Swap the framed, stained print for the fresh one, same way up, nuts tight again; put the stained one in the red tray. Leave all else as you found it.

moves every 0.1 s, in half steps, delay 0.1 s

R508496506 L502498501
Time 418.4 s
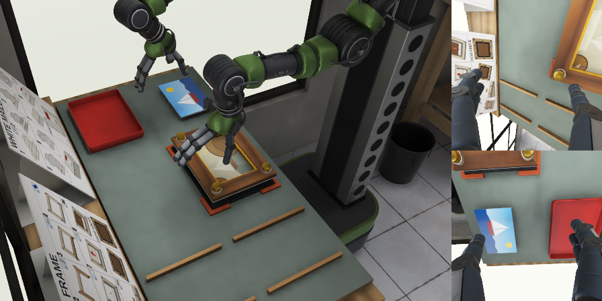C545 R465704526500600500414500448126t500425646i512574647m488574647e513617569 L498703445459588475575548546126t500575645i512426647m488426647e582648496

R508490506e498492499 L502492501
R508480506e498482500 L502482501e495478497
R508470506e500472500 L502472501e495468497
R508470506e498470500 L503472503e495468497
Re498478500 L503482503
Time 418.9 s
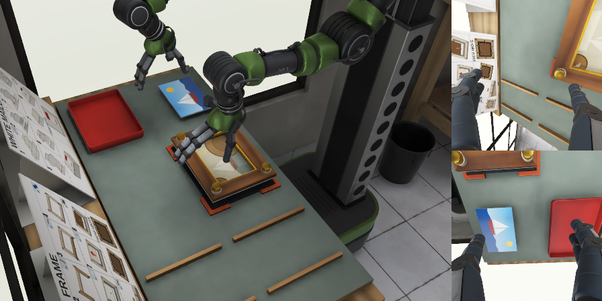C545 R465701526500600500414500448126t500425646i512574647m488574647e513615568 L498700445459588475575548546126t500575645i512426647m488426647e582646496

hold
hold
hold
R506504490495516505500t500502500i500498500m500498500 L501502512500518500500t500497500i500503500m500503500
R507514471492534508500t500511500i500489500m500489500 L502508526498540499500t500489500i500511500m500511500
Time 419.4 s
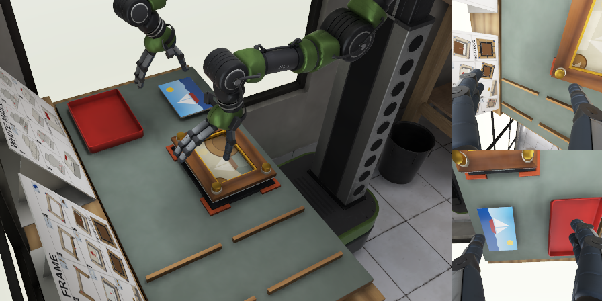C545 R465700526500600500414500449126t500425646i512574647m488574647e513613568 L498699445459588475575548545126t500575645i512426647m488426647e582644496

R521528450488566511500t500512500i500488500m500488500 L509516547499574496500t500488500i500512500m500512500
R534534436490596511500t500511499i500489499m500489499 L519524563498604492500t500489500i500511500m500511500
R548540437495620505500t500510499i500490499m500490499 L536532572499626486500t500489500i500511500m500511500
R556538443498636500500t500511500i500489500m500489500 L547534573496636483500t500489500i500511500m500511500
R553538456501642498500t500512500i500488500m500488500 L555536567495640479500t500489500i500511500m500511500
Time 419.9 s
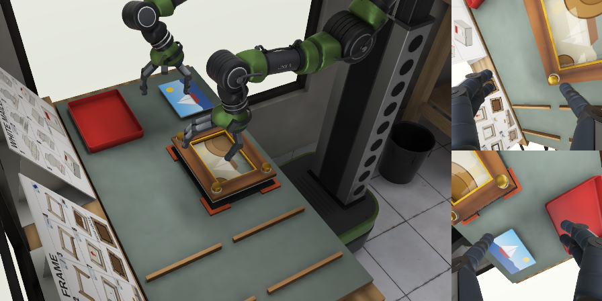C545 R469706514492600498400492501099t500441645i512557646m488557646e518623570 L501704455456590501590544494099t500559646i512443647m488443647e585647499

R548536468501646498500t500513500i500487500m500487500 L557534556491642480500t500489500i500511500m500511500
R538534480503646497500t500512500i500488500m500488500 L556532544489642480500t500489500i500511500m500511500
R532532494504646499500t500512500i500488500m500488500 L550530535488644484500t500489500i500511500m500511500
R527528510504646501500t500512500i500488500m500488500 L539528525485644487500t500489500i500511500m500511500
R527524524505646503500t500512500i500488500m500488500 L529528520484644492500t500488500i500512500m500512500
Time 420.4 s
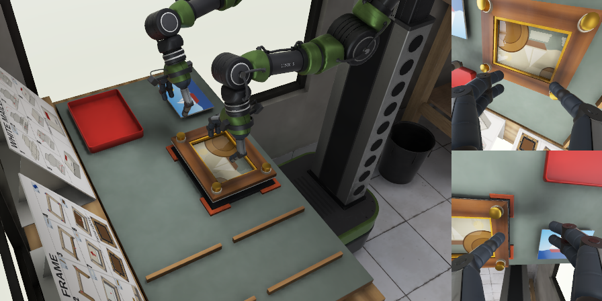C545 R477714510496599510455489589060t500461646i512538647m488538647e534644580 L512711466486595527540531414063t500541646i512460647m488460647e590653506

R530520540505644503500t500512500i500488500m500488500 L517526519481644496500t500488500i500512500m500512500
R533514550504638501500t500502500i500499500m500499500 L505524521482644500500t500488500i500512500m500512500
R530510548502616501500t500510498i500492499m500492499 L494522526483642504500t500495499i500504499m500504499
R526504541500590500500t500504500i500497500m500497500 L487520530483634508500t500483495i500513497m500513497
R517502527500556500500t500505500i500495500m500495500 L485518530486614510500t500495499i500504499m500504499
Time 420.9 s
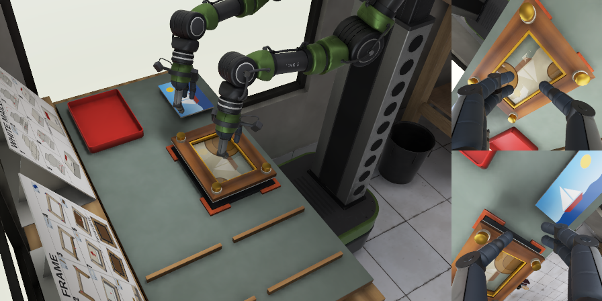C545 R482717518505599513534486593039t500472645i512528646m488528646e545655588 L514716470509598519457521412037t500527645i512473647m488473647e595657510

Rt500504499i500496499m500496499 L488512526490586509500t500484495i500512497m500512497
Rt500518494i500485496m500485496 L492506516493554506500t500505502i500498501m500498501
Rt500505499i500496499m500496499
R502498501t500513496i500490498m500490498 Li500495502m500495502
Rt500490503i500506502m500506502
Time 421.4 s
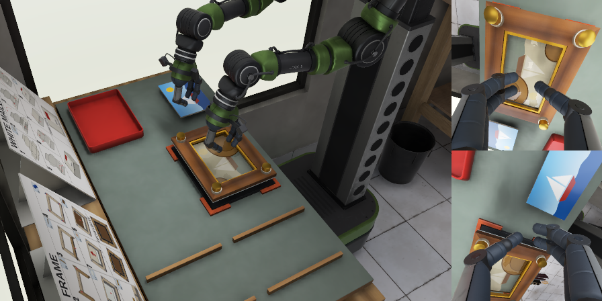C545 R484718520507599512550486585016t500485642i512518644m488518644e549657591 L511718474511599508420514441027t500522645i512478646m488478646e599659513

Rt500491503i500506502m500506502
hold
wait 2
R502498501 L503498503
R503498503 L505498503
hold
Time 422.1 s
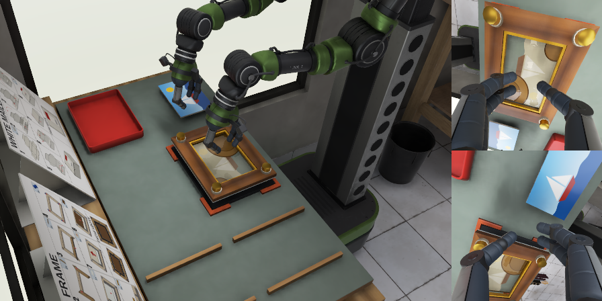C545 R484718520507599512550486585030t500476645i512523646m488523646e549657591 L511718474511599508420514442030t500524645i512477646m488477646e600659513

hold
hold
R502498501
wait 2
B498503499
B491512497
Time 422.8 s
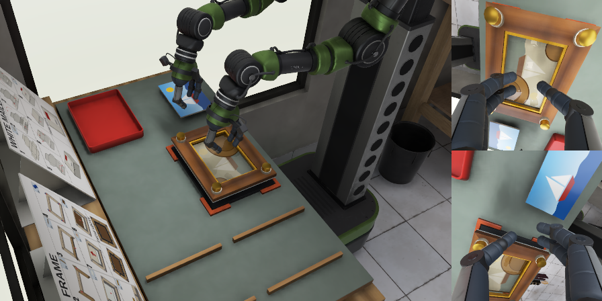C545 R484718520507599512550486585030t500476645i512523646m488523646e549657591 L512718474511599508420514442030t500524645i512477646m488477646e600660513

B481524494
B473535492
B469542490
B468544490
B469541491
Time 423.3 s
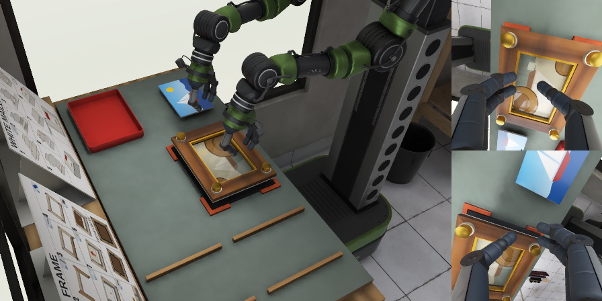C545 R502717517508599512553486584030t500476645i512523646m488523646e572658585 L528718470511599508418514444030t500524645i512477646m488477646e620660505

B475533492
B484522494
B494509498
L490500509
hold
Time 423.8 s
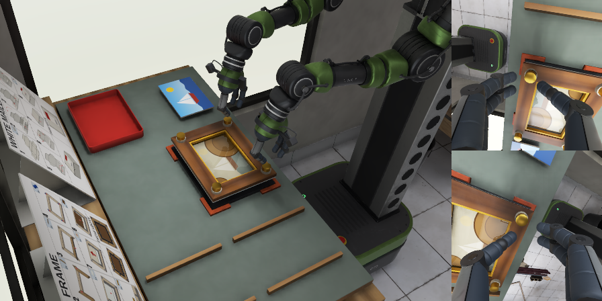C545 R516717512508599512554486583030t500476645i512523646m488523646e583657580 L542718465511599508417514446030t500524645i512477646m488477646e630659500

hold
hold
hold
hold
hold
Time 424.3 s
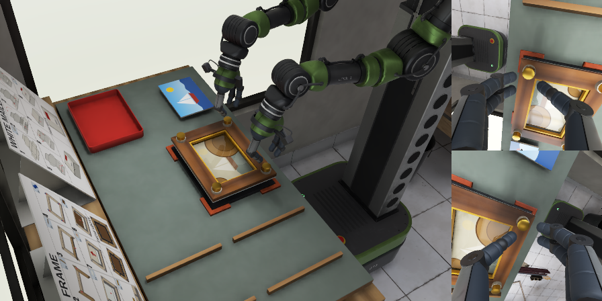C545 R514718513508599511554486583030t500476645i512523646m488523646e583658581 L540718466512599507417514446030t500524645i512477646m488477646e630660501

hold
hold
hold
hold
hold
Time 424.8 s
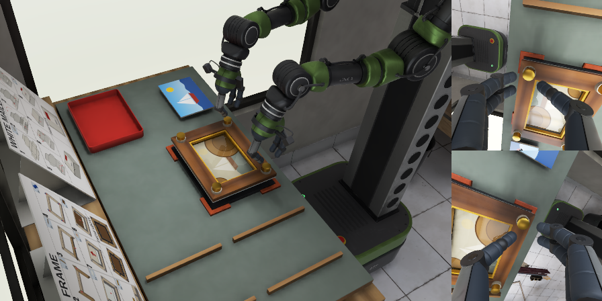C545 R514718513508599512554486583030t500476645i512523646m488523646e583657581 L540718465512599507417514446030t500524645i512477646m488477646e630660501

hold
R500514500 L502514501
R498532500 L502530500
R496548501 L502546500
R496556501 L502552500
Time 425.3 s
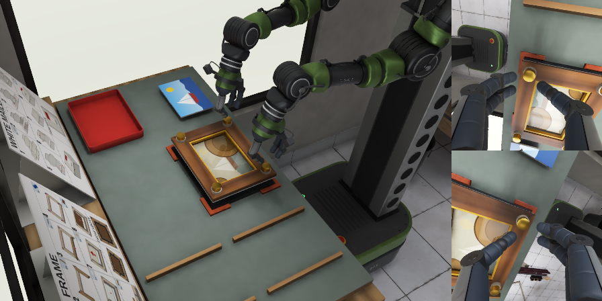C545 R515720513508599512554486583030t500476645i512523646m488523646e583657580 L540720465512599508417514446030t500524645i512477646m488477646e630660501

R499548502 L504548501
R500536502 L504536501
R502520501
L502508501
hold
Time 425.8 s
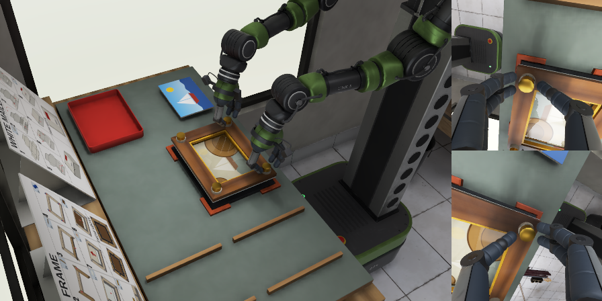C545 R514728513508599512554486583030t500476645i512523646m488523646e581656580 L541728465512599508417514446030t500524645i512477646m488477646e629659500

hold
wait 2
Rt500504500i500496500m500496500 Lt500496500i500504500m500504500
R502500501t500508500i500493500m500493500 Lt500492500i500507500m500507500
Rt500504499i500497499m500497499 Lt500496499i500503499m500503499
R502500501500496502500t500502500i500498500m500498500 L502500501500494500500t500498500i500502500m500502500
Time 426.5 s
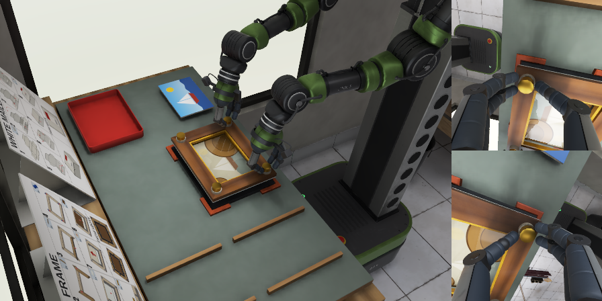C545 R514729512508599512554486583022t500481645i512519646m488519646e581656579 L540729465512599507417514446022t500520645i512481647m488481647e629659500

R502498501500476502500i500496500m500496500 L502500501500476500500i500504500m500505500
R504498501500450500500t500499501 L502498501500450500500t500501501m500504501
R505498503500412500500t500499500 L504498501500412500500i500504500m500499500
R504498501500380500500t500503499i500499500m500499500 L506498499500380500500t500497499i500501500m500502499
R504498501498358500500t500510496i500495498m500497498 L506498499498356500500t500493498i500502499m500505498
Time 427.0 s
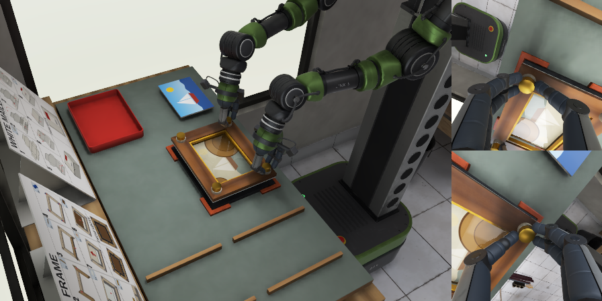C545 R514729513504599514527485595020t500479646i512516647m488515646e581656579 L541729465509599511438515423020t500521646i512485646m488482647e628659501

R504498499498346499500t500515494i500491496m500492496 L503498497498346500500t500490496i500505498m500508497
R506496501498342499500t500515494i500489496m500491496 L504498499498342500500t500489496i500506497m500509497
R506494501498342499500 L504496499498342500500t500489495i500506497m500511496
R505494503498342499500 L504494501498342499500t500489496i500507498m500512496
R505494503500342498500 L504494499498342499500i500507497m500513495
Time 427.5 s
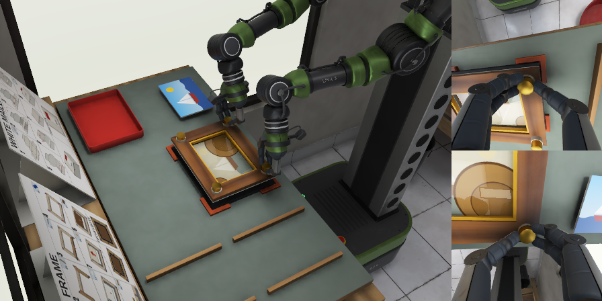C545 R515729513489599511431485571015t500482644i512515646m488514645e573651575 L541729465494599514535515408015t500517644i512487645m488483646e621655500

R505494503500342498500 L502494500498342499500t500489496
R505494503500342498500 L504494499500342498500
R503494505501342498500 L504494501500342498500
R503494505501342498500 L504494501501340498500
R501494506504342499500 L504494499501340498500
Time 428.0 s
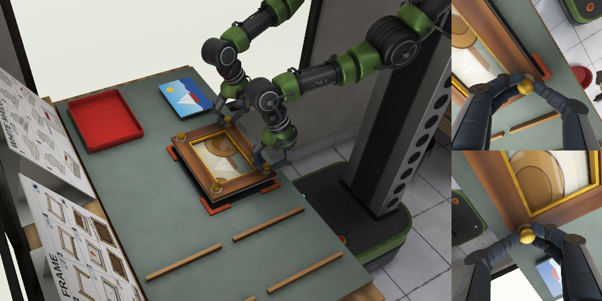C545 R514729513486599495405485472015t500482644i512515646m488514645e566642567 L541729466485599501598515487015t500517644i512487645m488483646e612648495

R501494506502342500500 L504494499501340498500
R501494506502342500500 L502494500502340500500
R499494504502340500500 L502494500502340500500
R499494504502340501500 L504494499502340501500
R501494504502342501500 L504494499502340501500
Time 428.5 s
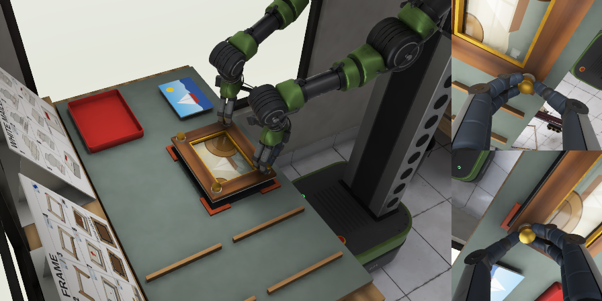C545 R514729513498599485480485403015t500483644i512515646m488514645e568641563 L540729466492599487557515581015t500517644i512487645m488484646e612647491

R500494502503342503500 L504494499502340501500
R500494502503342503500 L504494499502340501500
R500494502503342503500 L504494501503340503500
R502494501501342504500 L504494501503340503500
R502494500500342502500 L504494499501340504500
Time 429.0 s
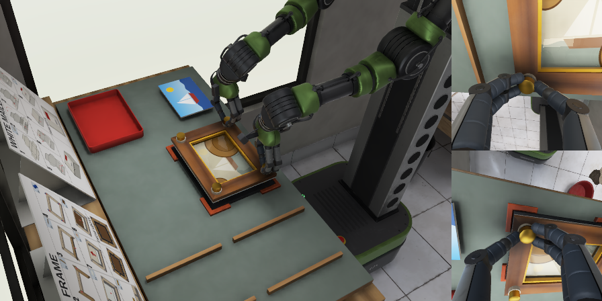C545 R514729513512599491577485438015t500483644i512515646m488514645e577650569 L540729466508599486456516588015t500518645i512488645m488485646e620653493

R502494500500342502500 L504494499501340504500
R501494498499344502500 L502494500499342504500
R502494500499352504500 L502494500499350506500t500486495i500504499m500509497
R500494500497390505500 L500494500499388506500
R500494500497436505500
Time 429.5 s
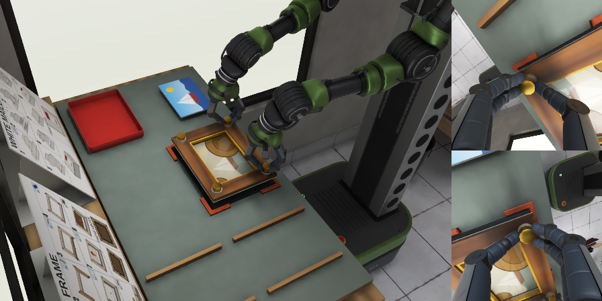C545 R514729513514599506592484536015t500483644i512515646m488514645e582656577 L541729465516599500401516504015t500519645i512489645m488485646e629658498

hold
hold
L500496502499496502500i500505498m500511496
hold
Rt500512496i500489495m500491497
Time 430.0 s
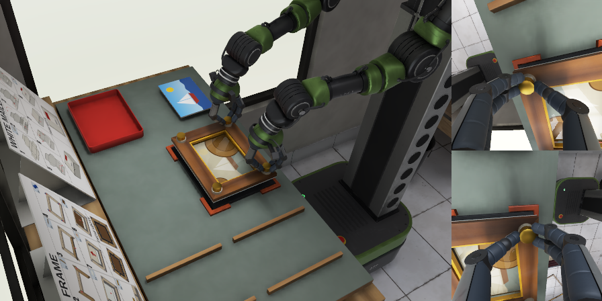C545 R514729513512599507584486553015t500483644i512515646m488515645e583657579 L541729465514599503402515485015t500518645i512488645m488484646e630659499

L500494502
Rt500510497i500491497m500493498 L500494502499502502500t500489496i500504498m500509496
R502494501500504500500t500504499i500497499m500497499 L500494502499506502500t500496499i500502500m500503499
R502494501500514500500t500499500i500500501m500501500 L500494502499516502500t500501500i500499500m500499500
R503496503500552500500t500498500i500502500m500502500 L501496504500554500500t500502500i500498500m500498500
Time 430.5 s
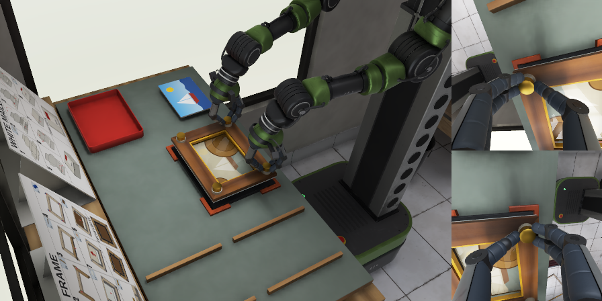C545 R514729513512599507585486552016t500482645i512516646m488515646e583657579 L541729465514599502402514486016t500519645i512487646m488484646e630659499

R501496506500596500500t500497500i500503500m500503500 L501496506500596500500t500503500i500497500m500497500
R501498506500630500500t500496499i500504499m500504499 L501498506500630500500t500504500i500496500m500496500
R501500506502650500500m500503500 L503498505500650502500t500504500i500492500m500495500
R501500506502658501500m500502500 L501498504502658501500t500504500i500493501m500496500
R499498506502662501500i500501500 L501496504502662501500i500494501m500497500
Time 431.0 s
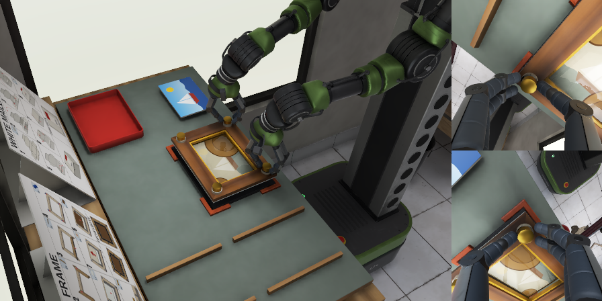C545 R514729513515599497597484483026t500477644i512520646m488520646e581655575 L541729466513599492417515554027t500524645i512481646m488479646e627658496

R501496504503664503500i500502500m500501500 L501496504502662501500t500501500
R501496504503664503500m500502500 L503496505502664501500t500499500
R503496505502662501500t500500501i500502501m500503501 L503496505502664500500t500498500
R503496505502662501500t500499501 L505496505504662499500
R506496507502662500500 L505496503503662497500
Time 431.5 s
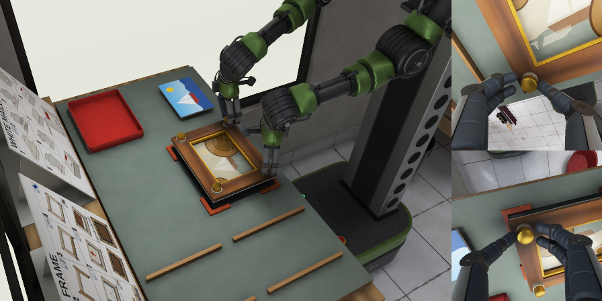C545 R514729513504599485527485405028t500477645i512522646m488522646e574646566 L541729465498599485513515598031t500525645i512477647m488477646e618651492

R505496505502662500500i500501500m500501500 L505496503503662497500
R505496505502662500500m500501500 L505496503501662498500
R505494503501662498500 L507496502501662498500
R505496505501662498500 L506496501500662498500
R505494503501664498500 L504496501500662498500
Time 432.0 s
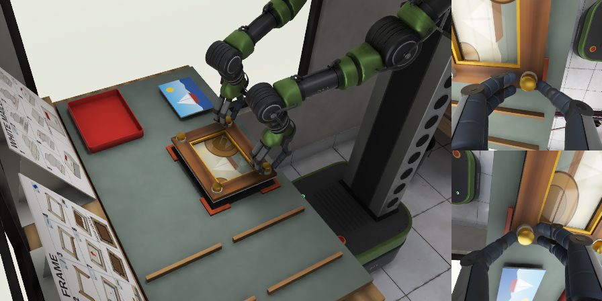C545 R514729513489599490427485433030t500476645i512524647m488523646e566639563 L541729465486599495594515532031t500524645i512477647m488477646e610646492

R507496502501664498500 L504496499500662498500
R504496501500664498500 L504498499500664498500
R506498501500662498500 L504498499498664499500
R504498499498662499500 L504498499498664499500
R504496499498662499500 L502496500498664499500
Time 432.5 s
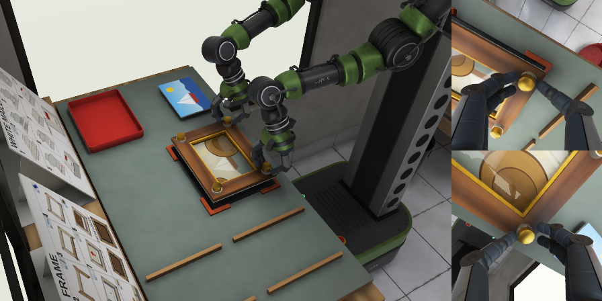C545 R514729513487599508413485547030t500476645i512524647m488523646e570647572 L541729465490599512561515423031t500524645i512477647m488477646e616652498

R504496499498662499500 L502496500498662499500
R502496500498662499500 L500498500496662501500
R502498500498662500500 L500498498496662501500
R501498498496660501500 L500498498497658503500
R500498498496654501500 L500498498497654503500
